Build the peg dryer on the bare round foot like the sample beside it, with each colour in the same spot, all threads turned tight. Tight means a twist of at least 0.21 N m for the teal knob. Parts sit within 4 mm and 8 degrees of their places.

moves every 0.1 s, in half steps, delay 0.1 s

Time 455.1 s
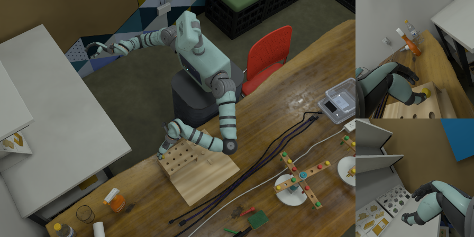C561 R363870569419523446442485580042t513512604i518567605m503567605e428912629 L467924434488599502553505584031t513483604i518439605m503439605e555897432

hold
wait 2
L504516499
L504534499
L500538500
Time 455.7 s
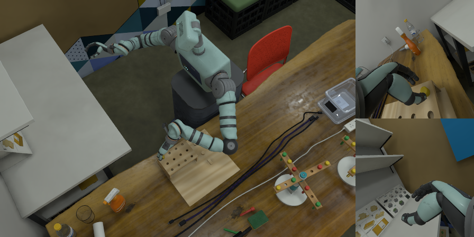C561 R363870569419523446442485580042t513512604i518567605m503567605e428912629 L467927434488599502553505584031t513483604i518439605m503439605e556898432

L498534499
L499518502
hold
hold
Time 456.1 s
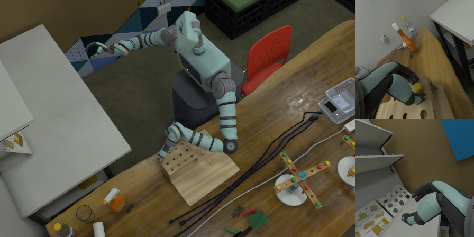C561 R363870569419523446442485580042t513512604i518567605m503567605e428912629 L467933434488599502553505584031t513483604i518439605m503439605e557902434

hold
Lt500495500i500506500m500506500
Lt500489500i500511500m500511500
Lt500497500i500502500m500501500
Lt500493499i500505499m500503499
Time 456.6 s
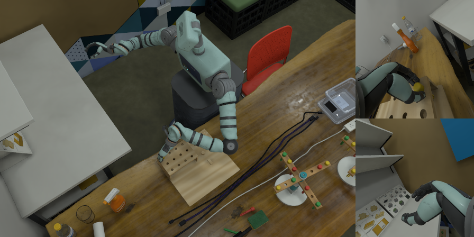C561 R363870569419523446442485580042t513512604i518567605m503567605e428912629 L467933434488599502553505584017t513476604i518446606m503446606e557902434

Lt500498500i500504500m500504500
Lt500497500m500505500
Lt500501500i499500500m500499500
L502498501t501496499i499501499m500499499
